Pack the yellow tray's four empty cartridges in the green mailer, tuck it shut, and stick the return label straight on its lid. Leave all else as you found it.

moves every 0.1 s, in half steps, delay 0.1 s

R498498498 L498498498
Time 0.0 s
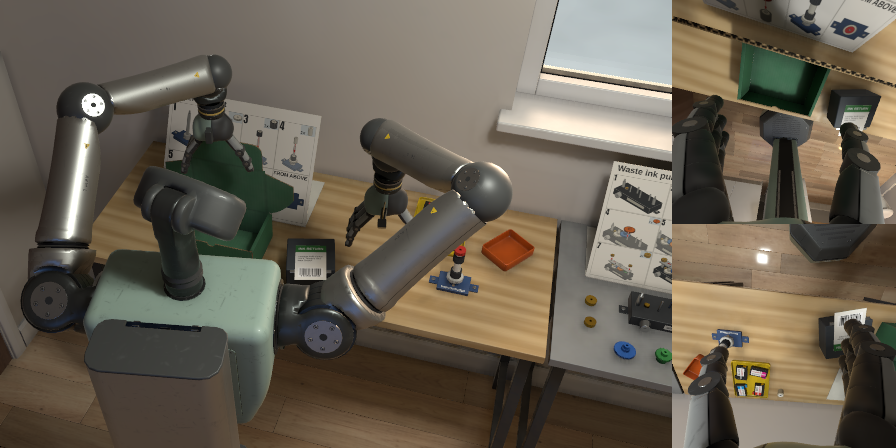C544 R532795546501600500400501507126t500425645i523574647m500574647r477574647e564704479 L436786593500600500600500493126t500576645i523426647m500426647r477426647e389706532

Rt500503500i500496500m500496500r500496500 L486504495500494500500t500496500i500504500m500504500r500504500
Rt500507500i500493500m500493500r500493500 L467512493498486498500t500493500i500507500m500507500r500507500
Rt500510500i500490500m500490500r500490500 L445520488496478496500t500490500i500510500m500510500r500510500
Rt500511500i500490500m500490500r500490500 L427528487494470495500t500489500i500511500m500511500r500511500
Rt500509499i500489499m500489499r500489499 L419532484494464495500t500490500i500511500m500511500r500511500
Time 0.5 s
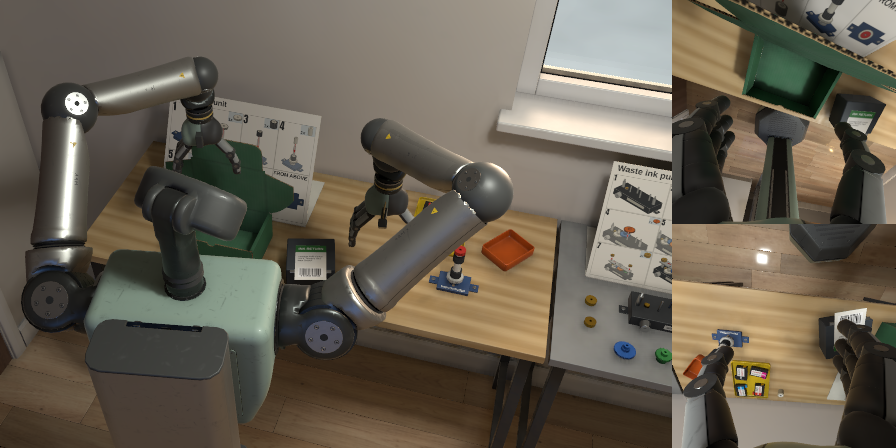C544 R532795546500600500400500507112t500434646i523563647m500563647r477563647e564704479 L425790592503600498599498510112t500566645i523436647m500436647r477436647e376709533

Rt500508500i500489500m500489500r500489500 L419532484494464495500t500492500i500511500m500511500r500511500
Rt500506500i500489500m500489500r500489500 L419530482492464495500t500494500i500511500m500511500r500511500
Rt500506500i500489500m500489500r500489500 L417532484492464495500t500494500i500511500m500511500r500511500
Rt500507500i500490500m500490500r500490500 L419532484494464497500t500494500i500511500m500511500r500511500
Rt500508500i500496500m500496500r500496500 L417532484494464497500t500492499i500511500m500511500r500511500
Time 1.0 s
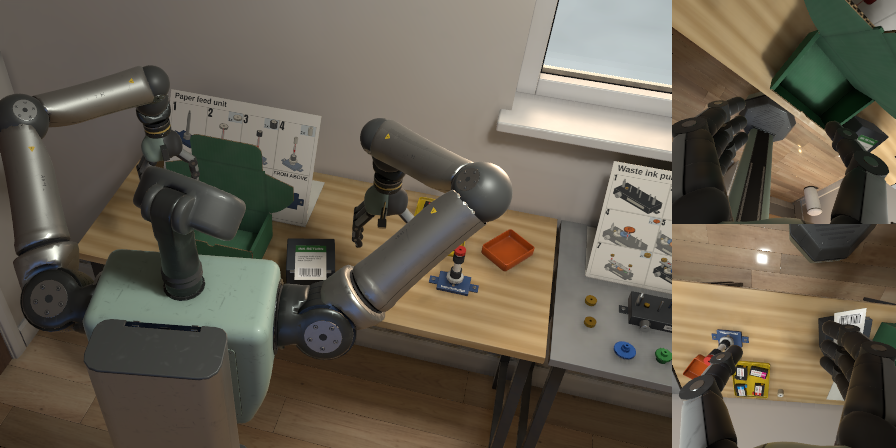C544 R532795546500600500400500507086t500443646i523547647m500547647r477547647e564705478 L403800588508599494590495544087t500557646i523452647m500452647r477452647e353716532

Rt500509499i500497500m500497500r500497500 L417532484494464495500t500491499i500511500m500511500r500511500
Ri500500499m500500499r500500499 L419532484494464495500t500491500i500512500m500512500r500512500
Rt500506500i500494500m500494500r500494500 L417532484494462495500t500490500i500512500m500512500r500512500
Rt500499500i500499500m500499500r500499500 L421532482492464495500t500490500i500512500m500512500r500512500e444528474
Rt500501500 L419532484492464497500t500490500i500512500m500512500r500512500
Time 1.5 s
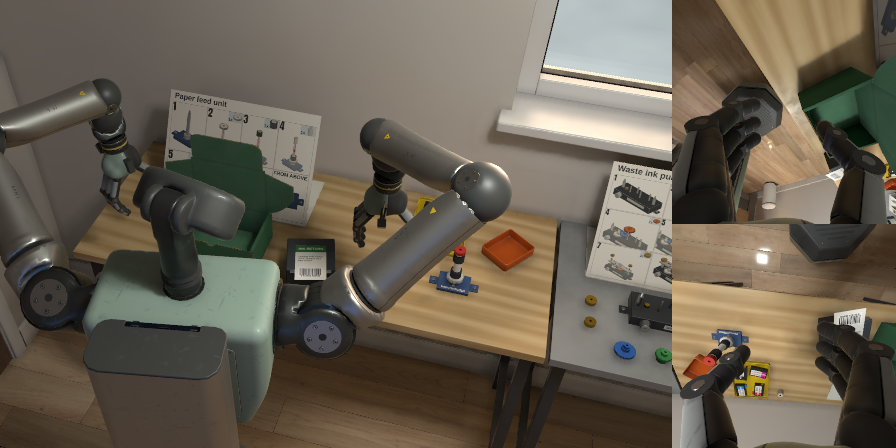C544 R532795546500600500400500507073t500452645i523543647m500543647r477543647e564705478 L381809584516598492569495572058t500545645i523469647m500469647r477469647e333724525

Rt500505500i500499500m500499500r500499500 L419532484494464497500t500490500i500511500m500511500r500511500
Rt500517499i500492500m500492500r500492500 L419532484494464495500t500490500i500506500m500506500r500506500
Rt500501500i500501500m500501500r500501500 L419532484494464495500t500488500i500504500m500504500r500504500
Rt500499500i500502500m500502500r500502500 L423532484494466497500t500488500
L425532482494466497500
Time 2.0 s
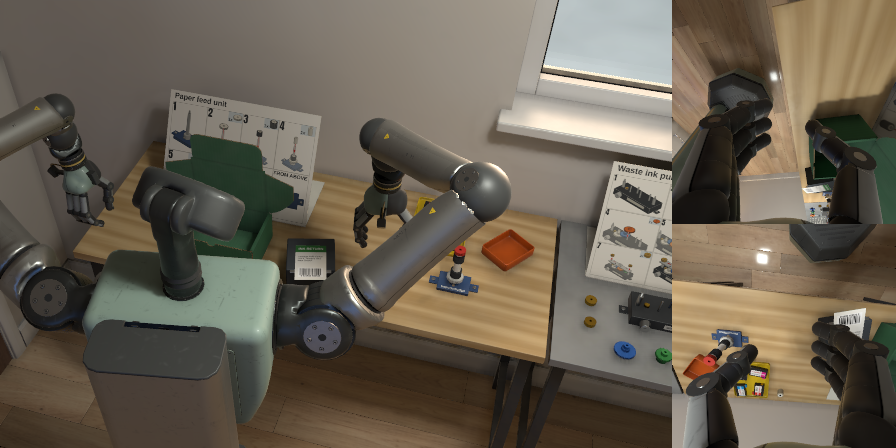C544 R532795546501600500400500507066t500458645i523542647m500542647r477542647e564705478 L359818580522597493540498592034t500531645i523479647m500479647r477479647e319734516

L439524488496472498500t500491497i500505498m500505498r500505498
L457516492496480498500t500498500i500501500m500501500r500501500
L477506494498488498500t500496500
Lt500492498i500503499m500503499r500503499
L500498498t500482494i500509497m500509497r500509497
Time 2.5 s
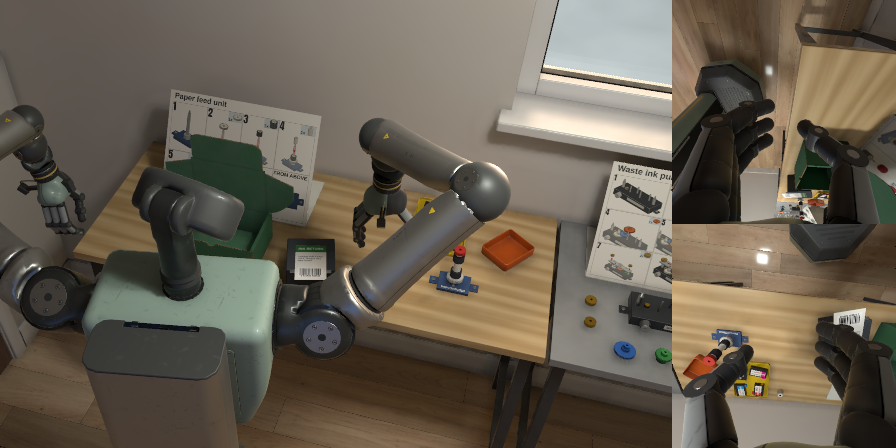C544 R532795546501600500400501507071t500455645i523543647m500543647r477543647e564705479 L348823578526596494524500597024t500523645i523481647m500481647r477481647e314738511

Lt500499500i500499500m500499500r500499500
hold
hold
Lt500505502
R500498496 L502496496
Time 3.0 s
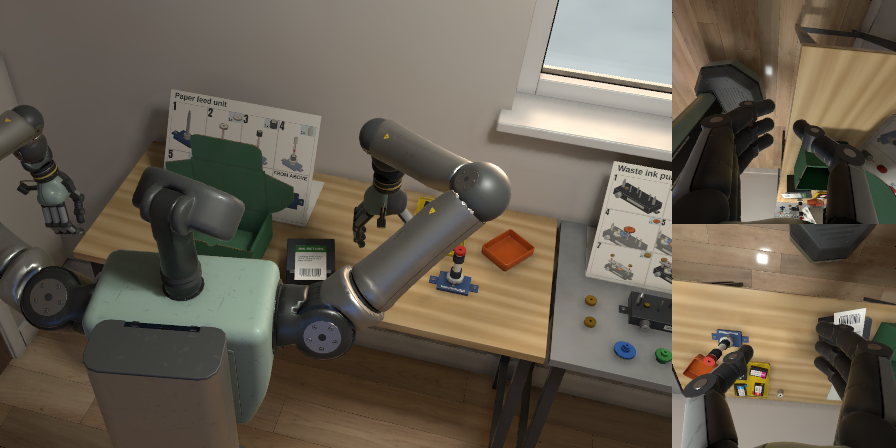C544 R532795546501600500400501507071t500455645i523543647m500543647r477543647e564705479 L348823578526597494524500597023t500521644i523480646m500480646r477480646e314738511

hold
R500498496 L500498496
hold
L500498498
Le506490505
R502498498
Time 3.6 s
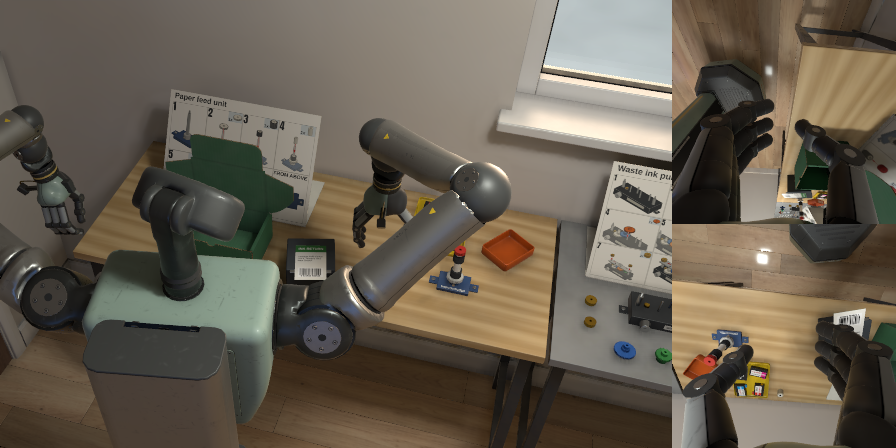C544 R532795545501600500400501507071t500455645i523543647m500543647r477543647e564704478 L348823578526596494524500597024t500522645i523480646m500480646r477480646e314737511

R506498497502502500500
R509498495502506502500
R513496495502508502500
R517494496502510502500e503500488
R519492494504512502500e506500482
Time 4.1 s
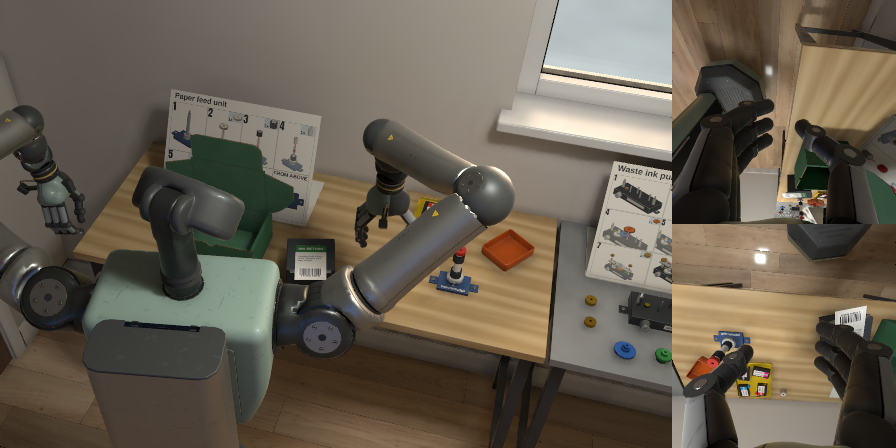C544 R534794545499600502401499512071t500455645i523543647m500543647r477543647e566705476 L348822578526596494524500597024t500522645i523480646m500480646r477480646e314737511

R521492492504512504500e510506477
R523494490503514506500e513508475
R527494489503518506500e515510473
R527494487503520506500e517514472
R527496487505520509500e517516468
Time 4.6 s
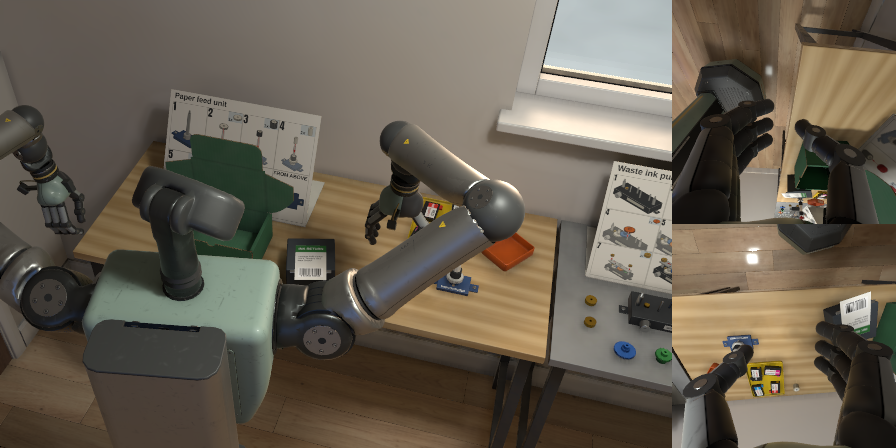C544 R541793543495600505404493526071t500455645i523543647m500543647r477543647e570708467 L348822578526596494524500597024t500522645i523480646m500480646r477480646e314737511

R527498487505522511500e520520466
R525498486505522513500e520524466
R524502484503522514500e522528466
R522504484503524514500e522532466
R518506486504524517500e522536464
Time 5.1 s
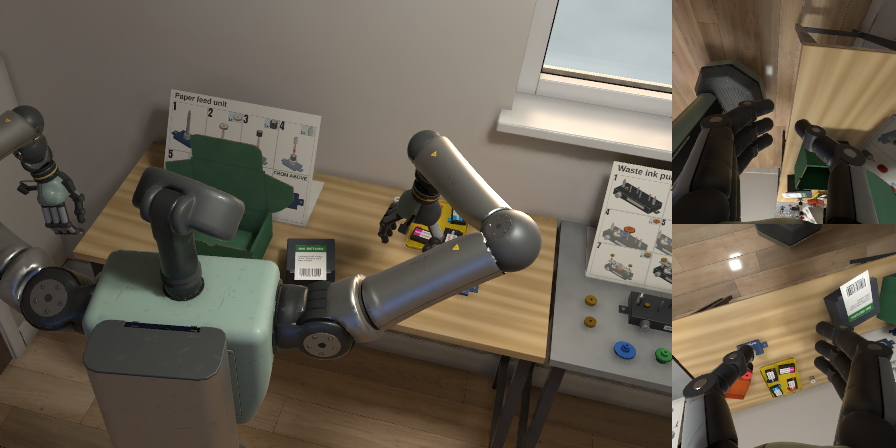C544 R547793540484598512413481545071t500455645i523543647m500543647r477543647e576716456 L348822578526596494524500597024t500522645i523480646m500480646r477480646e314737511

R513510487502524518500e523542468
R507512489502522520500e523546474
R501516492502520520500e523550476
R495518493500520522500e522554482
R488520497500520524500
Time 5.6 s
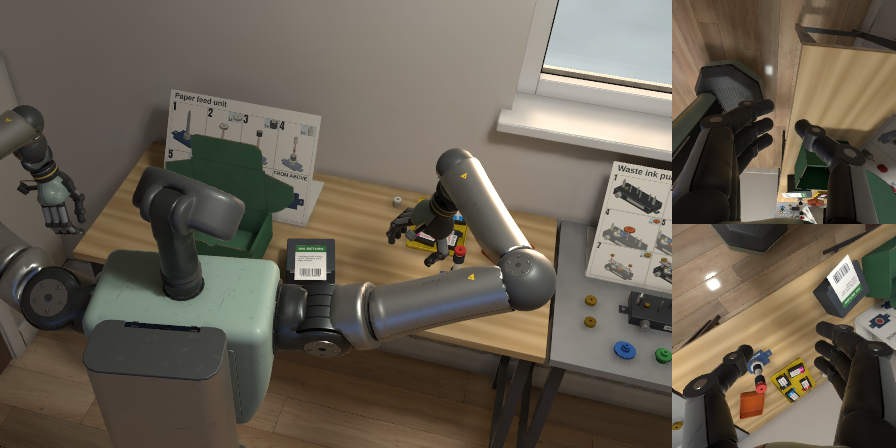C544 R550796537469593519430464562071t500455645i523543647m500543647r477543647e583730448 L349822578526596494524500597024t500522645i523480646m500480646r477480646e314737511

R482520500500516524500
R474520503498514524500e516560504
R463518508495512526500e517566514
R457518512495508526500e514566520
R450516513496506524500e512566525
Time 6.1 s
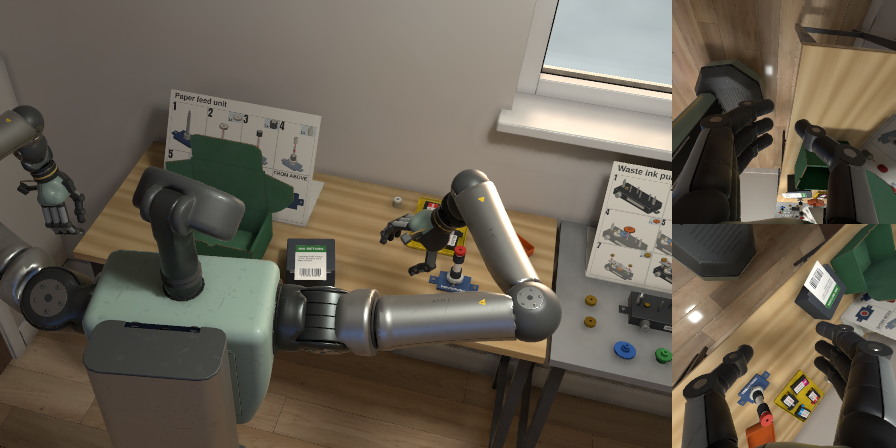C544 R543801539453585522448452571071t500455645i523543647m500543647r477543647e586743447 L349822578526597494524500597024t500522645i523480646m500480646r477480646e314737511

R444512514494506523500e509562531
R442510516490504521500e506554543
R438510518488502519500
R438506518486502517500e501544550
R440504514484502515500e497532550
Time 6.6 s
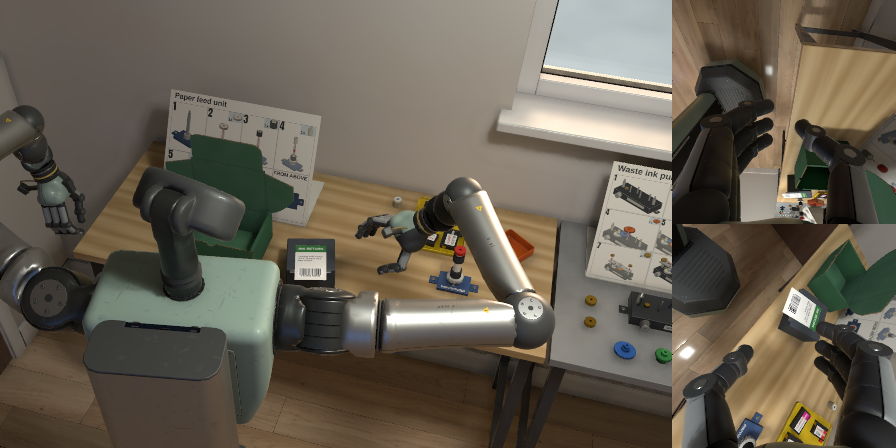C544 R526806544435574518463449578071t500455645i523543647m500543647r477543647e588761459 L349822578525597494524500597024t500522645i523480646m500480646r477480646e314737511

R442500512483502508500e494518556
R444502512481502506500e492512559
R447500511482504502500e492508559
R451500509482504500500e490500557
R455500508480504496500e486492559
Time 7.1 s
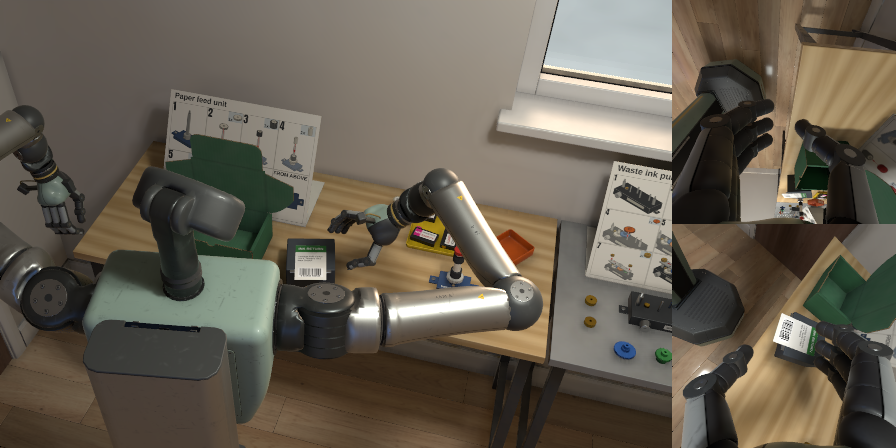C544 R512806548431572508469460586071t500455645i523543647m500543647r477543647e587764472 L348822578525597494524500597024t500522645i523480646m500480646r477480646e314737511

R459498506481504492500e486480559
R463496506481504490500e482476558
R469496505483506488500e481468550
R476498504484506484500e479460550
R483496504486508482500e477456544
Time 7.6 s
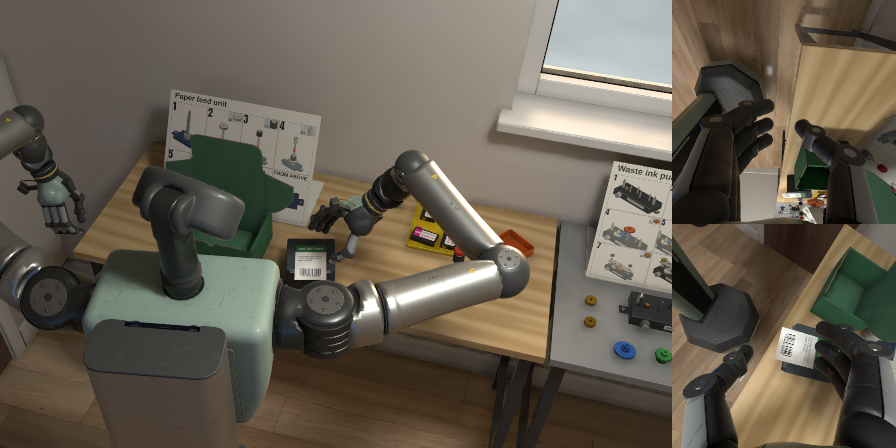C544 R501806550437578497471480594071t500455645i523543647m500543647r477543647e582756489 L348822578525597494524500597024t500522645i523480646m500480646r477480646e314737511

R489494505488510481500e478454538
R498494504488510479500e476448534
R504494504490512477500e475450532
R510492505492514477500e475448524
R516490506492514477500e476444518
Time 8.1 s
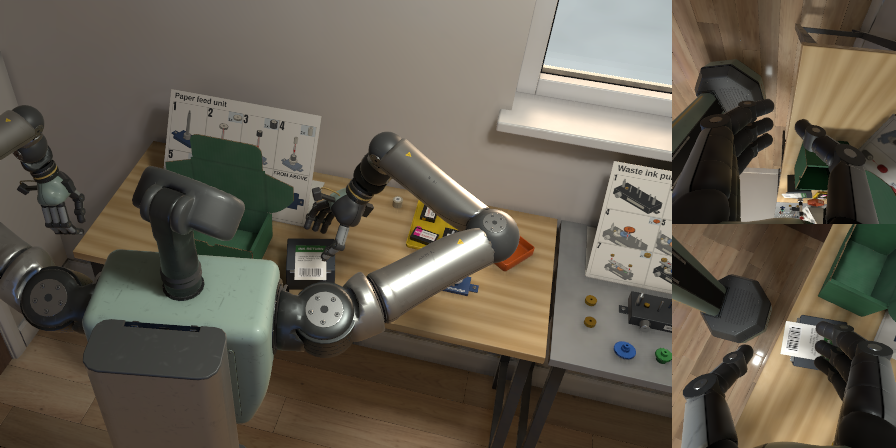C544 R500805552453588492478497598071t500455645i523543647m500543647r477543647e576742497 L348822578525597494524500597024t500522645i523480646m500480646r477480646e314737511

R519488506494516477500e472442515
R523488506496518476500e475444510
R527486507498518478500e473446505
R529482507498518478500e474448503
R532480505498520478500e474450501
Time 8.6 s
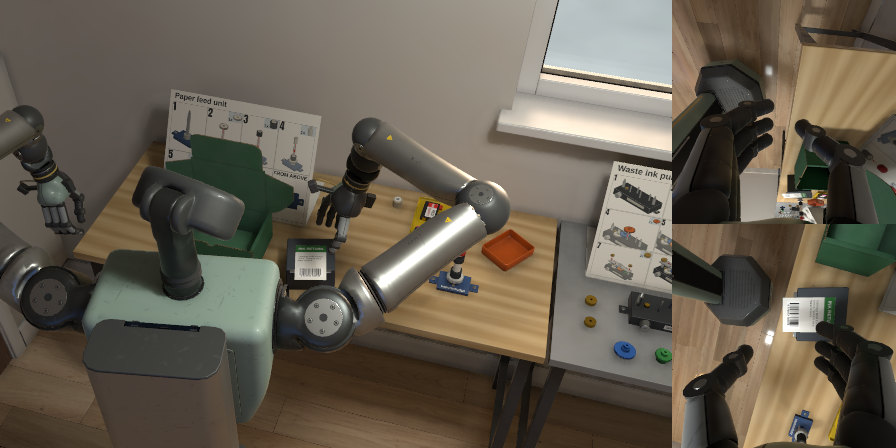C544 R506802554471596494495505600071t500455645i523543647m500543647r477543647e570727498 L348823578525597494524500597024t500522645i523480646m500480646r477480646e314737511

R534480505500518480500e476452498
R534480505502518482500e479456494
R534480503502518482500e479460492
R532480501502516484500e481464492
R530480503503516486500e483468492
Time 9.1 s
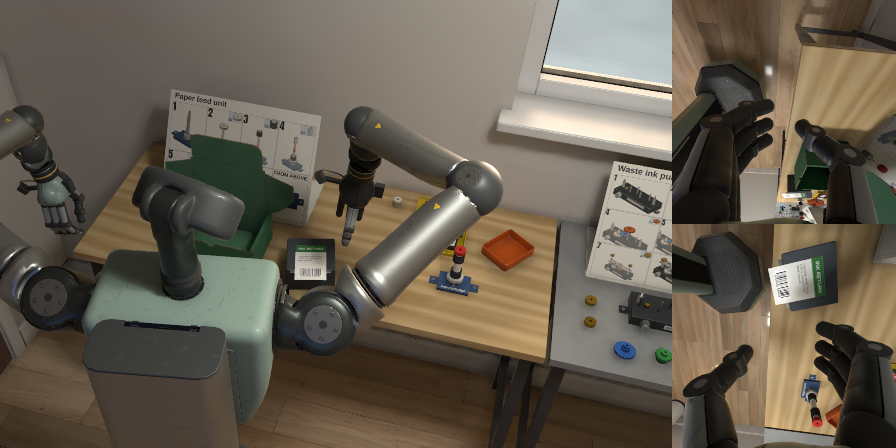C544 R515797556488599498513504599071t500455645i523543647m500543647r477543647e564715495 L348823578525597494524500597024t500522645i523480646m500480646r477480646e314737511

R528480503503514488500e483472492
R526482501503512488500e483474492
R522484498503512490500e486478495
R518486498501510492500e488482497
R516490498501506494500e488486497
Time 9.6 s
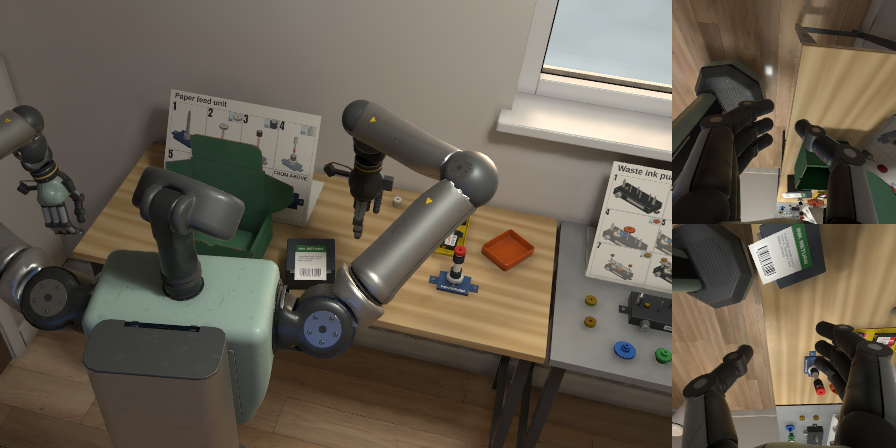C544 R522793557498600501526500596071t500455645i523543647m500543647r477543647e561709492 L348822578526596494524500597024t500522645i523480646m500480646r477480646e314737511

R512492499502506496500e492490497
R506494499
hold
R502498496
R502498498
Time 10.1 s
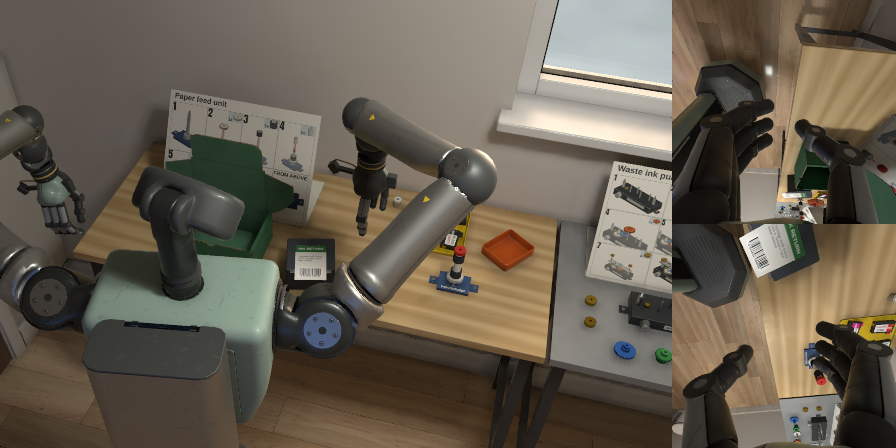C544 R525791557500600502529498596071t500455645i523543647m500543647r477543647e561708491 L348822578526597494524500597024t500522645i523480646m500480646r477480646e314737511

hold
hold
R500494498 L500492498
R500480498e495480506 L500478498e504482504
R500462496e495462506 L502462498e503464506
R500454496e495454506 L502454498e503454506
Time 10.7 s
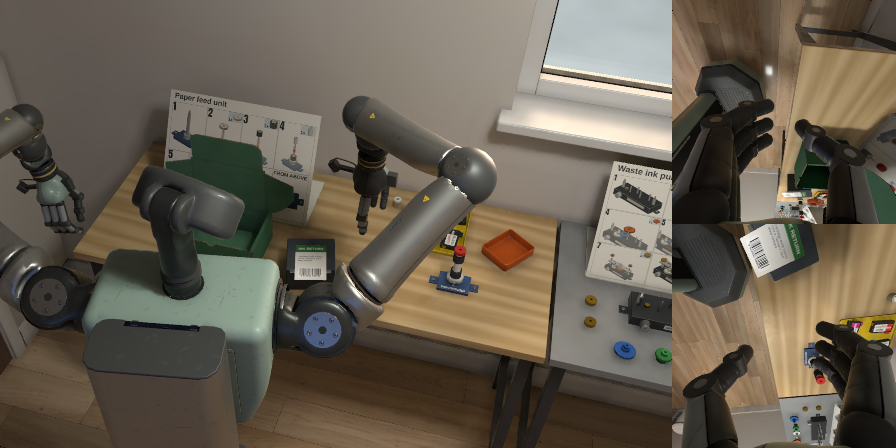C544 R525788557500600502529498596071t500455645i523543647m500543647r477543647e560703491 L348819578526596494524500597024t500522645i523480646m500480646r477480646e314733511

R502458496e497458506 L500458496e504458504
R502466498e497464508 L500466498e504464504
R500484498 L500482498
R500496498
hold
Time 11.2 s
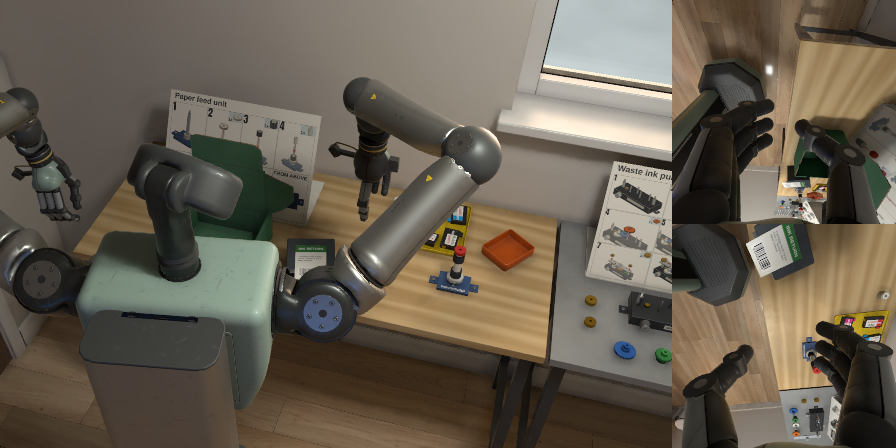C544 R525780557500600502529498596071t500455645i523543647m500543647r477543647e561696491 L348811578525597494524500597024t500522645i523480646m500480646r477480646e314726511

L502496498
hold
hold
B504499500
B514496500
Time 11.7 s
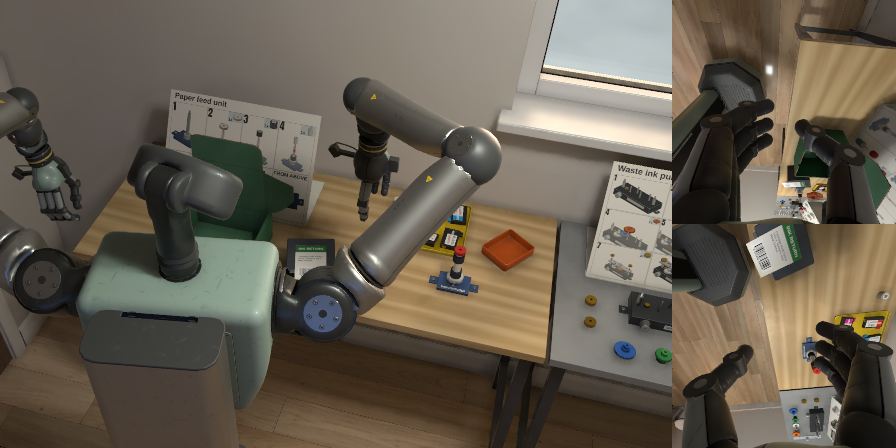C544 R525780557500600502529498596071t500455645i523543647m500543647r477543647e561696492 L348811578526596494524499597024t500522645i523480646m500480646r477480646e314726511

B525493499
R505504507498500500500 B534491499
B542489499
R502500500 B548487499
B549486498
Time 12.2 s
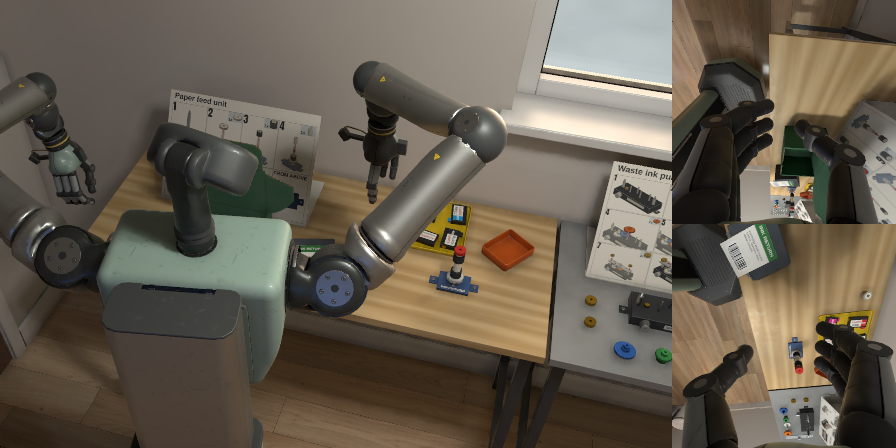C544 R532780577500600501530499595071t500455645i523543647m500543647r477543647e567696511 L356811598526596494525500597024t500522645i523480646m500480646r477480646e322726531

B549486498
R501496492 B547487499
B540489499
B534491499
B524494499
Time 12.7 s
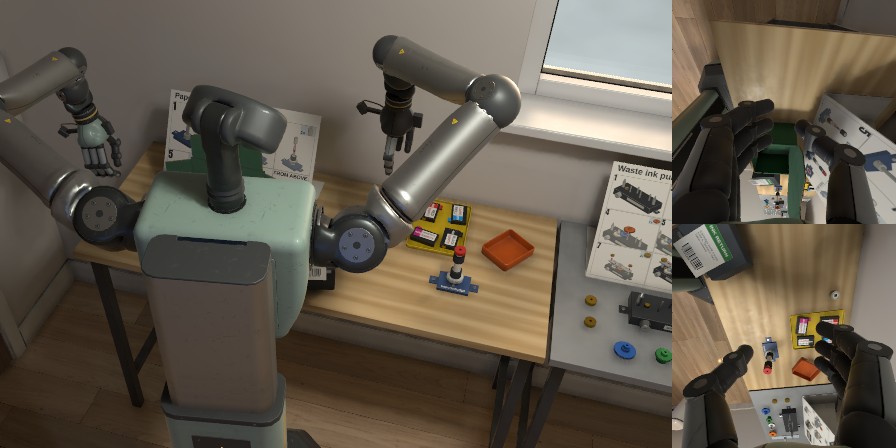C544 R541780600500600501530499595071t500455645i523543647m500543647r477543647e576696533 L365811622525597493525500597024t500522645i523480646m500480646r477480646e330726555

B513497499
hold
hold
hold
hold
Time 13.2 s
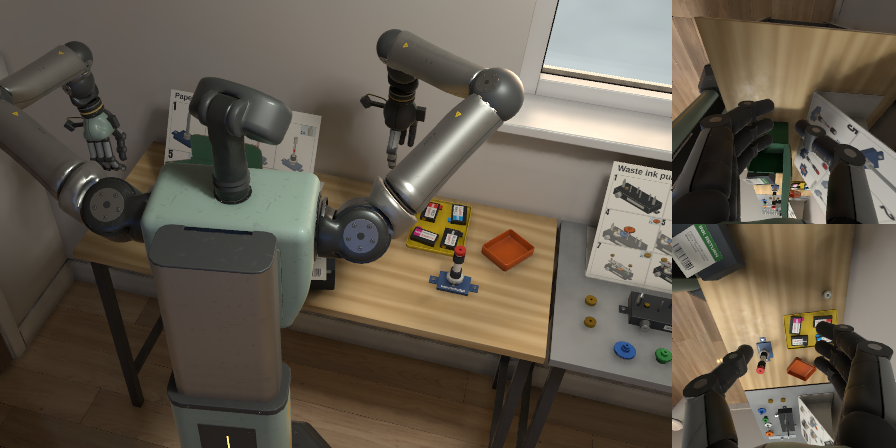C544 R542779602500600502530498595071t500455645i523543647m500543647r477543647e577696536 L366811624526596494525499597024t500522645i523480646m500480646r477480646e331726558

hold
hold
hold
hold
R504504496500492500500
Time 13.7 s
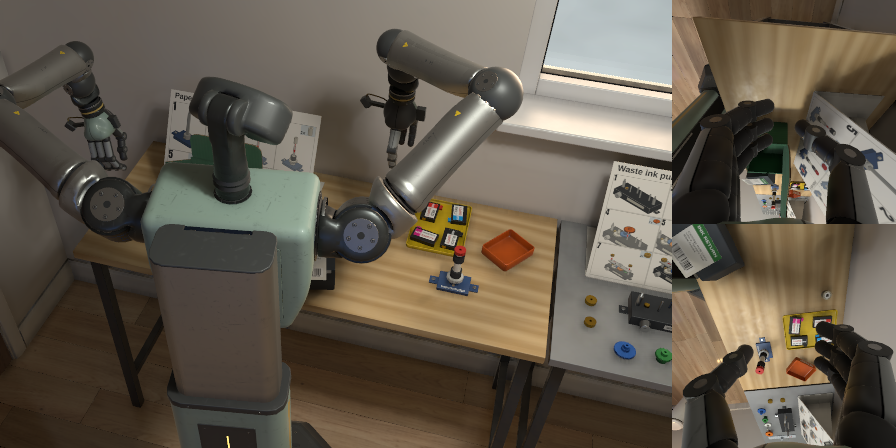C544 R542780602500600501530499595071t500455645i523543647m500543647r477543647e577696536 L366811625525597494525500597024t500522645i523480646m500480646r477480646e331726558

R510512499500482500500
R514518499500472500500
R516520498500466500500
R518522498500462500500
R518522498500462500500
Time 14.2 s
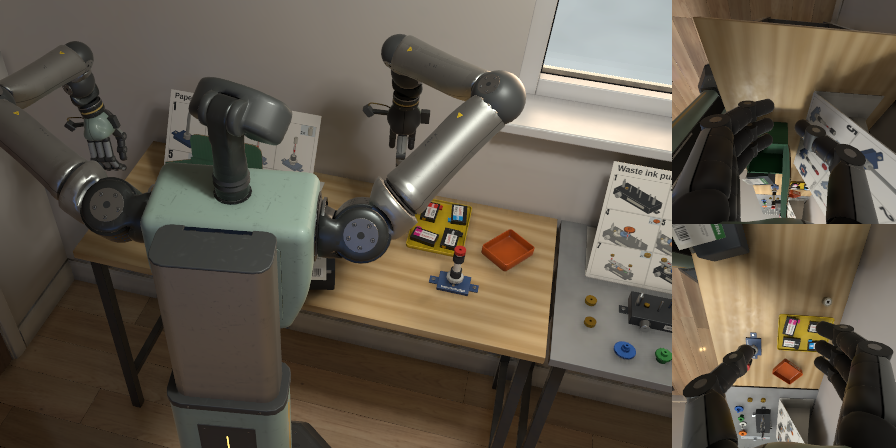C544 R545784603500600501508499600071t500455645i523543647m500543647r477543647e579698536 L366811625525596494525500597024t500522645i523480646m500480646r477480646e331726558

R518522498500464502500e504506500
R518522498500462502500e510514503
R518522500500462500500e515526508
R518524498500462500500
R516522498500464500500
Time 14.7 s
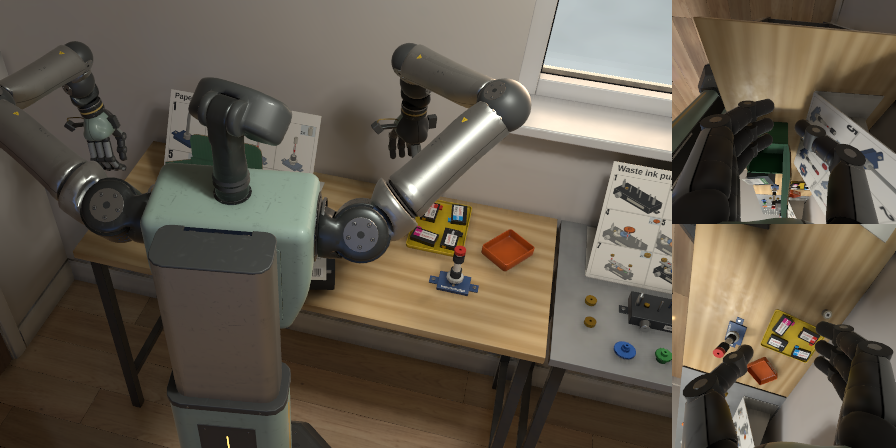C544 R551792603499600501468499595071t500455645i523543647m500543647r477543647e582703536 L366811625525597494525500597024t500522645i523480646m500480646r477480646e331726558

R516522498502464500500
R516522498502462500500
R518522498500462500500e513524507
R518522500500464500500
R518524500500464500500
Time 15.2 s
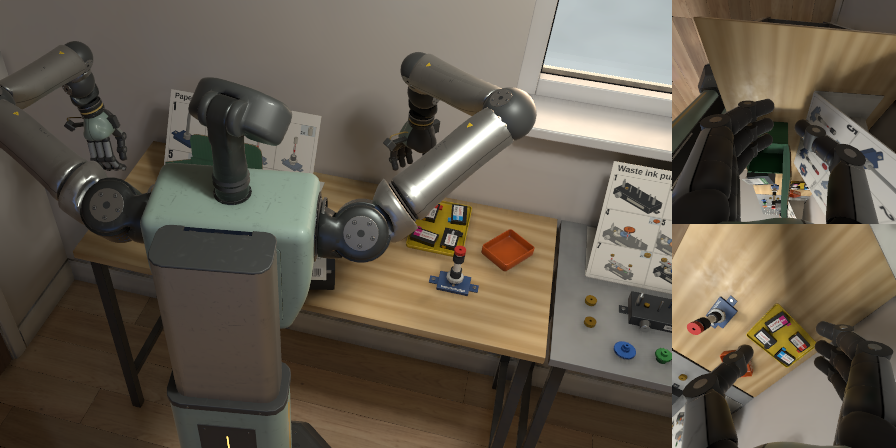C544 R555798603499600501437498578071t500455645i523543647m500543647r477543647e586708537 L366811625525596494525500597024t500522645i523480646m500480646r477480646e331726558

R518522500500462500500
R516520498500462500500e512524505
R516522498500464500500e512526505
R518522498500464500500
R518522500500464500500
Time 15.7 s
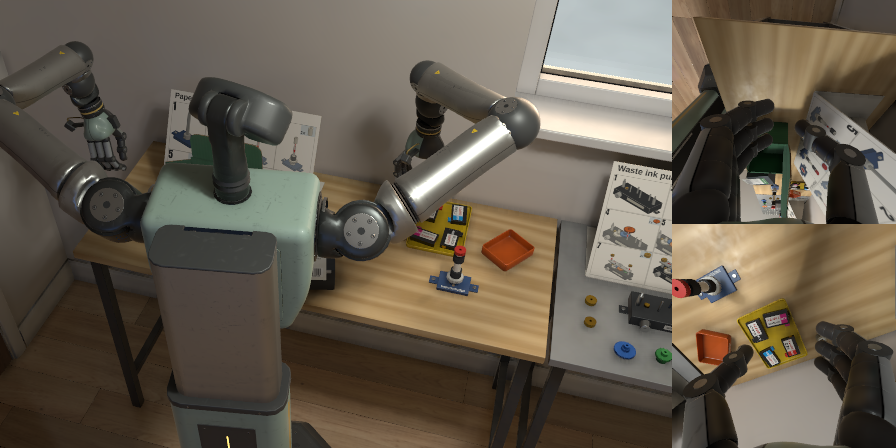C544 R560805603499600500414499551071t500455645i523543647m500543647r477543647e588713537 L366811625525597494525500597024t500522645i523480646m500480646r477480646e331726558

R516522500500462500500e508518505
R516522498500462500500e509526507
R516522498500464500500e508520503
R518522500502464500500e506516503
R518522500502462502500e508522503
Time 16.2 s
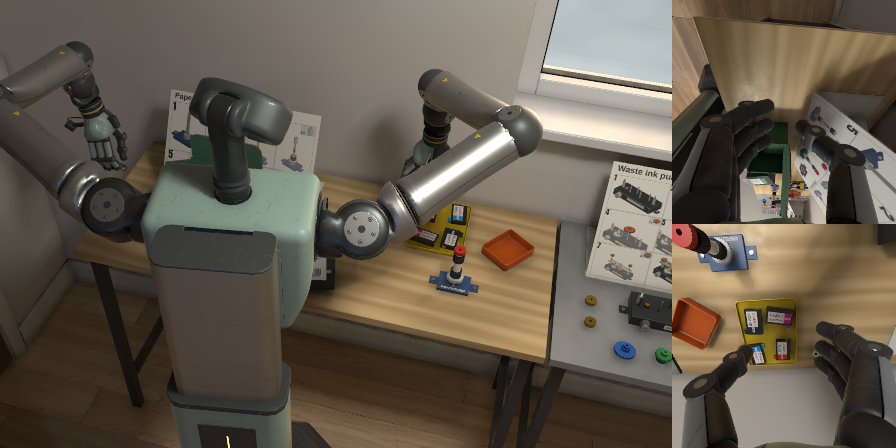C544 R565811603498600500401498517071t500455645i523543647m500543647r477543647e591718537 L366811625525597494525500597024t500522645i523480646m500480646r477480646e331726558

R516522498500464500500e505520507
R516522498500464500500
R516520500500464500500
R516522500500462500500e505522507
R516522500500462500500
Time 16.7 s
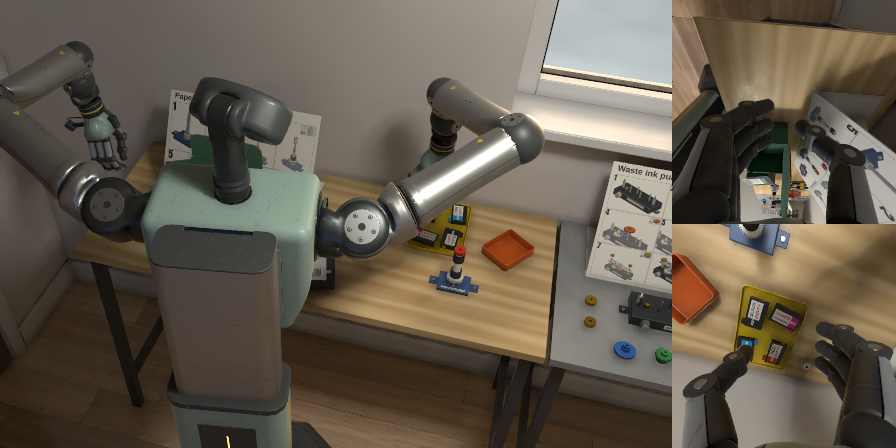C544 R569818604498600499402498481071t500455645i523543647m500543647r477543647e593723537 L366811625525597494525500597024t500522645i523480646m500480646r477480646e331726558

R518524498500464500500
R516522498502464500500
R516520498502462500500e506522501
R516520500500464500500e503522506
R516522500500464500500
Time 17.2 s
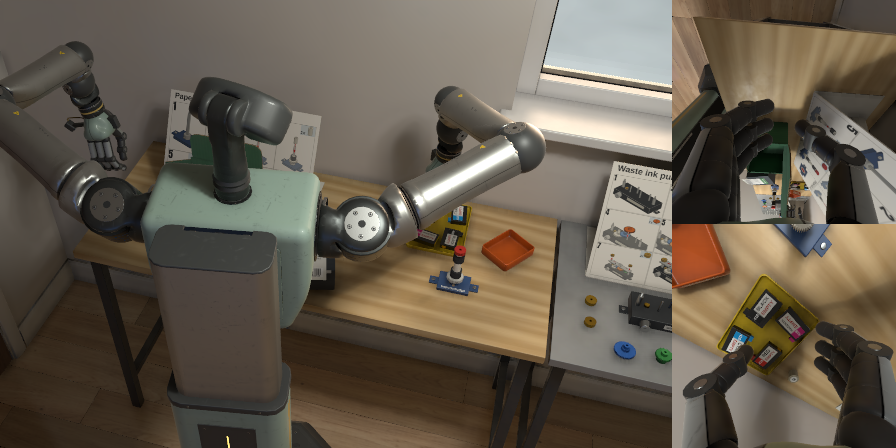C544 R574824604498600499414498448071t500455645i523543647m500543647r477543647e594728538 L366811625525597494525500597024t500522645i523480646m500480646r477480646e331726558

R516522500500462500500e501518506
R516522498500464500500e504522504
R516522498500464500500 L500498498
R516522500502462500500
R516522500502462500500e502520504
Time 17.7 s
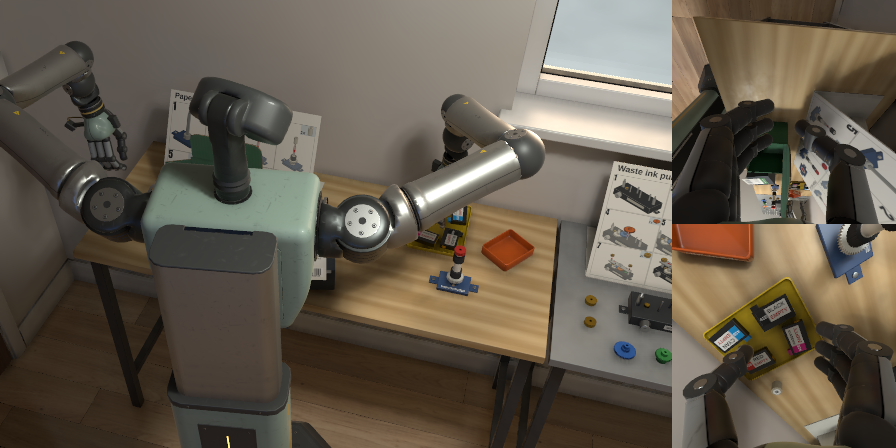C544 R579831604499600498438498421071t500455645i523543647m500543647r477543647e595732538 L366811625525597494525500597024t500522645i523480646m500480646r477480646e331726558

R516522498500464500500
R516522498500466500500
R514520499500468500500
R512514499500474500500
R508508499502482500500
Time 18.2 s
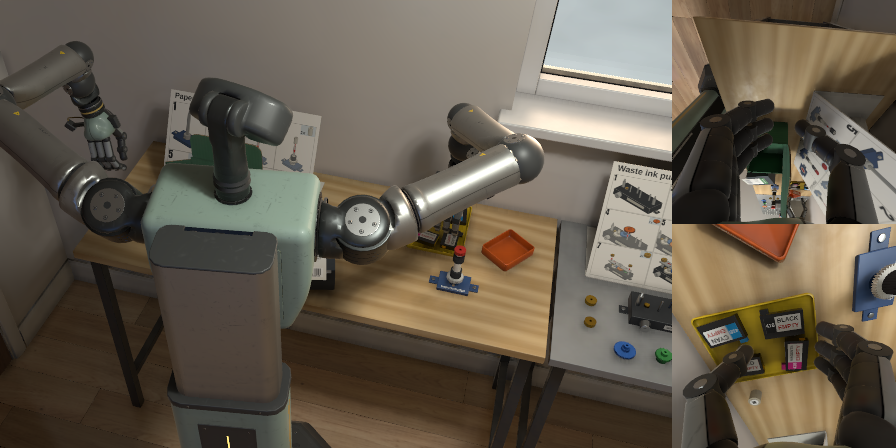C544 R583837604499600498466498406071t500455645i523543647m500543647r477543647e595735539 L366811625525597494525500597024t500522645i523480646m500480646r477480646e331726558

hold
R500500496500498500500
hold
hold
R500516496e499518508
R501536494e501526506
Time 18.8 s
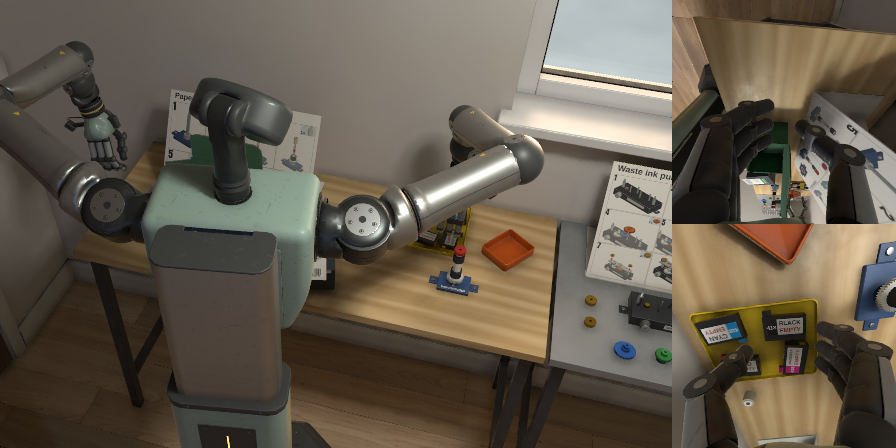C544 R583838604499600498469498405071t500455645i523543647m500543647r477543647e595737539 L366811625525597494525500597024t500522645i523480646m500480646r477480646e331726558

R501542494e501530506
R500540496
R498534496
R498524498
R500514498e500518504
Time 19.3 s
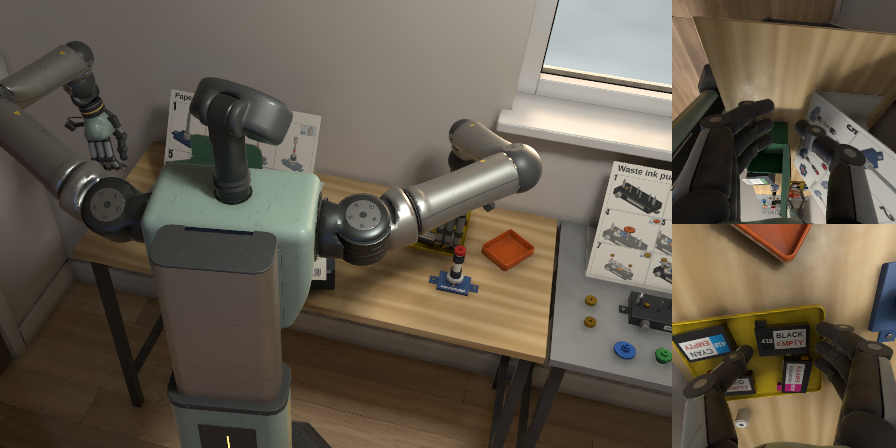C544 R584849603499600498469498405071t500455645i523543647m500543647r477543647e595743540 L366811625525597494525500597024t500522645i523480646m500480646r477480646e331726558

R500504500e502516500
R503500506
R505498513
R501500508
R498504500
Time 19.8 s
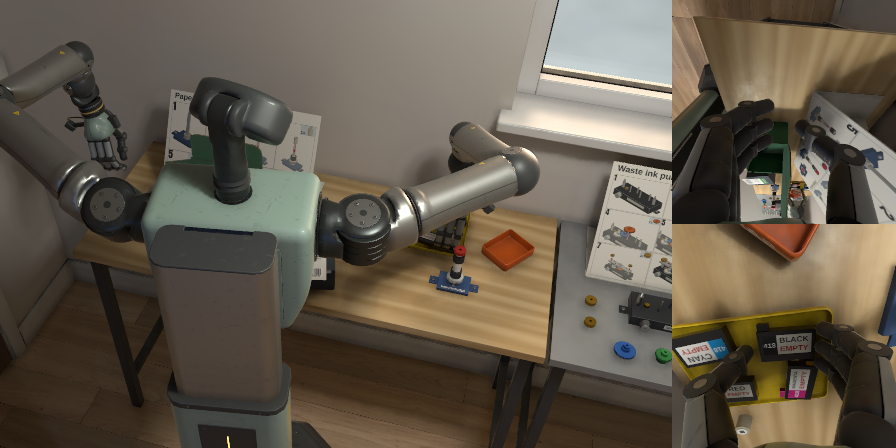C544 R584850605499600498469498405071t500455645i523543647m500544647r477543647e595745542 L366811625525597494525500597024t500522645i523480646m500480646r477480646e331726558

R499508494
R499512494
hold
R500502498
hold
